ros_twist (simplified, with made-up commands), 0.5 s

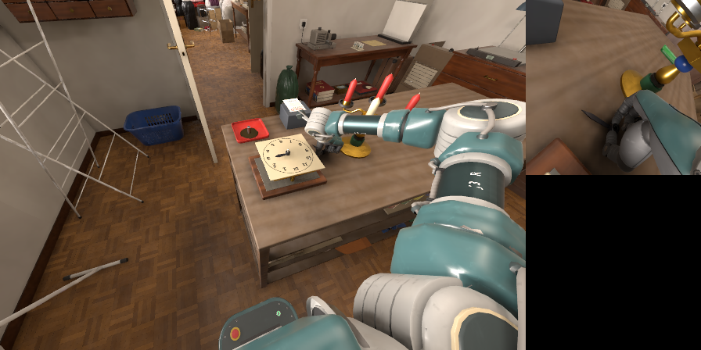R 545 -450 848, 0 0 -100, 23 -97 0, 3, tips 18 33 106, 18 59 108, 6 43 69, -10 40 61, -21 40 56. Base. Head -20 50. Camera 126 -31 1356, 60 -22 -77, -34 -94 0

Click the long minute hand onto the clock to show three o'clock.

twist: {linear: {x: -0.001, y: 0.000, z: 0.040}, angular: {x: 0.00, y: 0.00, z: 0.00}}
gripper: {position: 0.000}
thumb: {thumb_x: 0.000, thumb_y: 0.000, thumb_z: 0.000}
index: {index_x: 0.000, index_y: 0.000, index_z: 0.000}
middle: {middle_x: 0.000, middle_y: 0.000, middle_z: -0.008}
ring: {ring_x: 0.000, ring_y: 0.001, ring_z: -0.006}
little: {little_x: -0.001, little_y: 0.002, little_z: -0.005}
cmd_vel: {linear: {x: 0.000, y: 0.000}, angular: {z: 0.000}}
head: {pan: 0.00, tilt: 0.00}
